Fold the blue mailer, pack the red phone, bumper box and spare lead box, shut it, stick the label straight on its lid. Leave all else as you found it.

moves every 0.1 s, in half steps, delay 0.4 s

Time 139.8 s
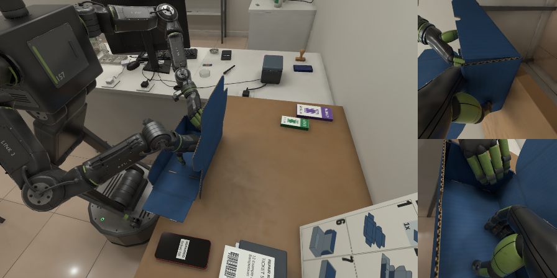C546 R476648372499600501577500564057t515511624i521584626m503583625r488582622l472585609e395611318 L494641410573564476531501595009t514451621i520426624m503427624r488427622l472424609e451568504

Rm502514503
hold
Rt499499499
Ri500499499
L504504498500500500500
L501510496503502499500
Rt500501500i500501500 L497514491503504495500t506473484i500515497m501508498l500501500
Rm502514504 L494504494r500505499
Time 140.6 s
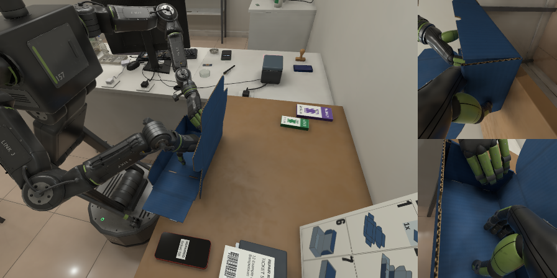C546 R476648372499600501577500564057t515511625i521582626m504583625r488582622l472585609e395611318 L494642410572565476531502595009t513451621i520426624m503427624r488427622l472424609e451568504

Rt500501501 L496494495
Rt500502501 L498486496
L496478495t505472483i500512497m500508498r500504499l500502500
L496480495499502497500i500513497
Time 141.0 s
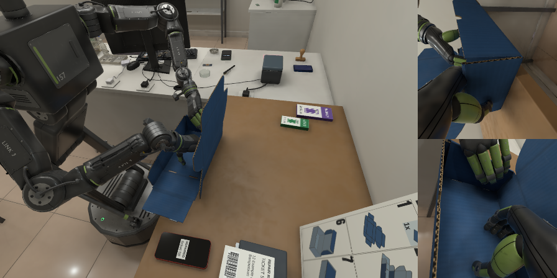C546 R476648372499600501576500564057t515510624i521582625m504583625r488582622l472585609e395611318 L494641410572565476531501595008t514450621i521426624m504427624r488426622l472424609e451567504

Rt499502500m500514504 L497480493t503473483l500502500
Rt500504500i499498501m499503502 Lt502473483i499514496
Rt500508499i499496500m499500500
Rt500509499i500495500m499499500
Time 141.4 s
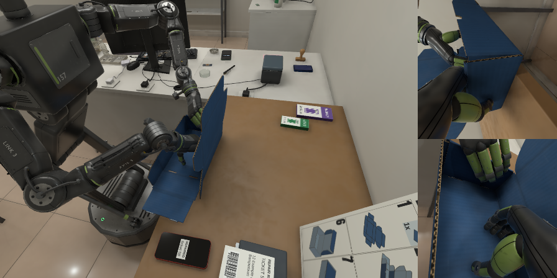C546 R477648372499600501576500565058t515509625i521582625m505582625r488582622l472585609e395611318 L494641411572565476531500595004t516448621i521429624m504429624r488428621l472425609e452565504

Ri500496500
Rt501507500i500498501m500501501
Rt501504500i500499501m500502501
Rt500502500i500500501
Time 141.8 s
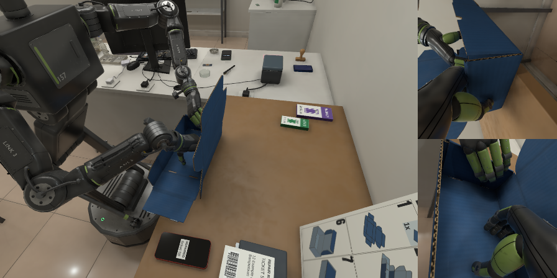C546 R477648373499600502576500565057t515509625i521581625m504580625r488582622l472585609e395611318 L493640411572565477532499595003t517447621i522429624m504428624r488428621l472427609e452564504

hold
Rt500501500i500501501m500503501 L499488494
Rt501500500 L499494494t501473483m500509498
L500498493
Rt500499500 L500500493
L499506494
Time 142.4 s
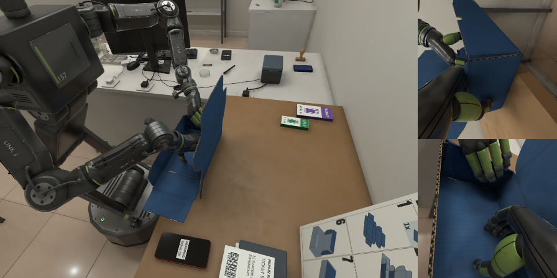C546 R477648373498600502576500565052t515513624i520580625m504579624r488582622l472585609e396610319 L493640411572565476532499595003t517447621i522429624m504428624r488428621l472427609e452564504

L499510494
L500516493
L500520493
L499524494t505472483
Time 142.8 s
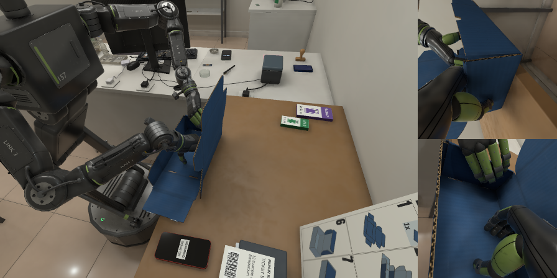C546 R477648373498600502576500565052t515514624i520581625m504580624r488582622l472585609e396610319 L493641411572565476532499595003t516448621i521429624m504429625r488429621l472427609e451566504

L499530494
L501532496
L501534496
L501536496
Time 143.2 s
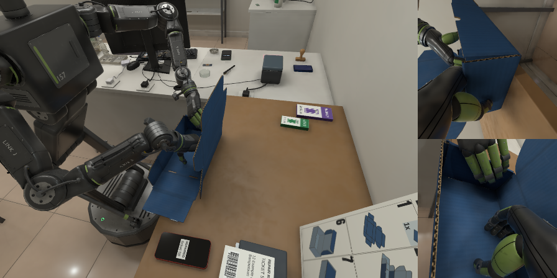C546 R476648373498600502576500565052t514514624i520581625m504581624r488582622l472585609e396610319 L493641411572565476531500595003t514448621i521430624m504429625r487429621l472427609e451567504

hold
L502536494
hold
hold
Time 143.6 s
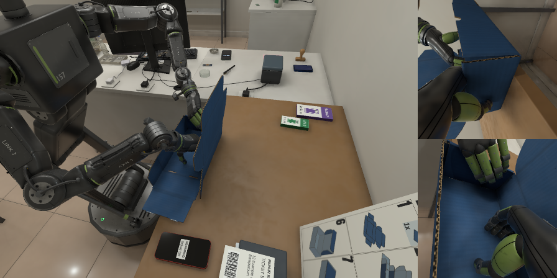C546 R476648373498600502576500565052t514515624i520582625m504581624r488582622l472585609e396611319 L493641411572565476531501595003t513448621i521430624m504429625r487429621l472427609e451568505

L502508497503502499500t504480489i500509498m500505498r500503500
L501512498504502498500t501495498i500502500m500501500r500501500
L499508497t500502500i500499500m500499500r500499500l500498500
L497494501t500501500l500499500
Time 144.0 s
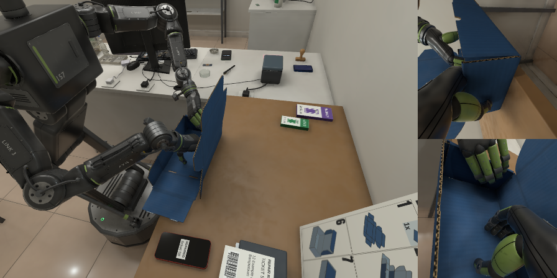C546 R476648373498600502576500565052t514515624i520582625m504581624r488582622l472585609e396611319 L493642411572565476531502595003t513448621i521430624m504429625r487429621l472427609e451568504

L491470503t500502500i500498500m500497500r500497500l500497500
L484442506501502496500t500499500i500501500m500500499r500499500l500499500
L476424508t500514501i500491500m500491500r500491500l500491500
L476422515503500499500t500519501i500496500m500499500r500499500l500499500
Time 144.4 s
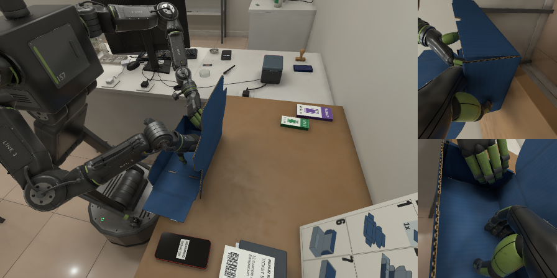C546 R476648373498600502576500565052t514514624i520581625m504581624r488582622l472585609e396611319 L493641411572565476531501595006t513450622i521429624m503428625r487428621l472427609e451567504

L483434541499496504500t501516501i500498500m500504500r500504500l500505500
L492450571497492512500t502502502i500506501m501505501r500506500l500504500
L495460585495494516500t501500501i500511501m501511501r500512500l500511500
L498464580495494516500t501498501i500511501m500511501r500512500l500512500
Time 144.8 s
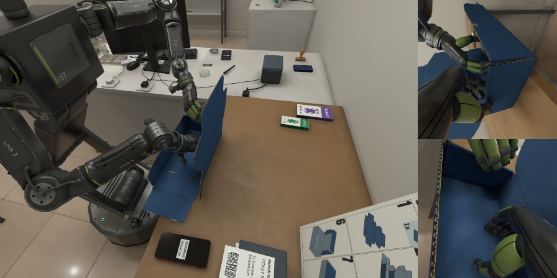C546 R476648373498600502576500565052t514514624i520581625m504580624r488582622l472585609e396611319 L491633412573564475532500595010t513452622i521427624m504427624r487426621l472425609e450557507

L498478547496496509500t500497500i500512500m500513500r500512500l501512500
Lt501497499i500503499m500501499r500504500l501504500
L503502499t502483494i500508497m500503498r500503500l500503500
Lt500497499i500502499m500502499r500503500
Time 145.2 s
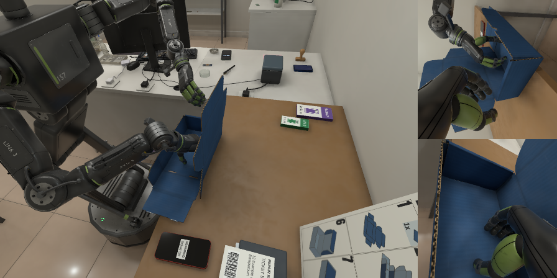C546 R476648373498600502576500565052t514514624i520581625m504580624r488582622l472585609e396610319 L486618426569568476529504596023t515467625i521428625m504429626r487430622l472427610e441545519

L501500498t501489496i500508498m500506499
Lt502481491i500512496m500508498r500501500
Lt503475487i499515495m500508497l500501500
Lt499511504i500499502m500499502
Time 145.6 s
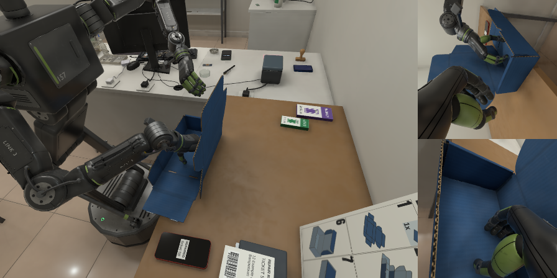C546 R476648373498600502576500565052t514514624i520581625m504580624r488582622l472585609e396610319 L486616432567571476527507596007t516460623i521439624m504438625r487440622l473438610e436542523

L504498498i500500501m500497502
L510496495499498497500
L523490491498494496500
L532484488499492494500
